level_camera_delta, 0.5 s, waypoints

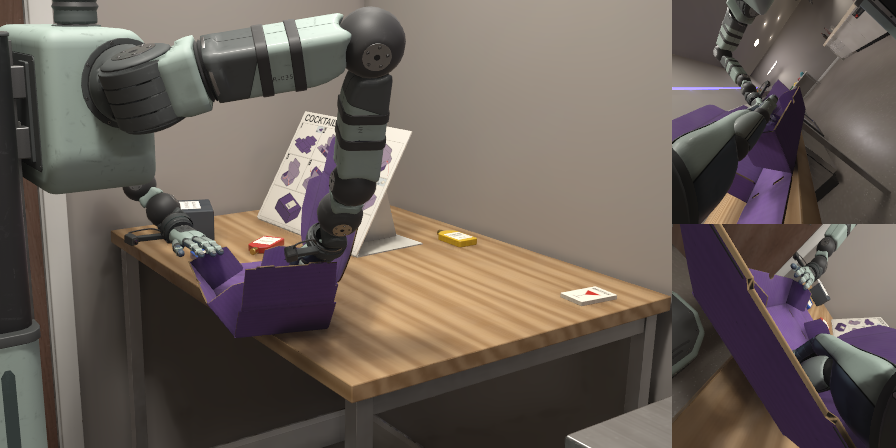R -50 488 1384, 0 100 5, -48 -5 88, 0, tips 12 33 104, 16 43 106, 3 43 105, -10 43 102. L -265 514 1581, 30 83 -46, -45 55 70, 25, tips 47 -87 62, 23 -120 81, 3 -129 85, -15 -121 82. Base. Camera 1307, 0 25 97, 100 -1 0

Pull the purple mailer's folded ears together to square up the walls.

R491513495504500493501t503521491i500484493m501494497r500498499 L534520518500500500501i500500500r500500500 B500500500
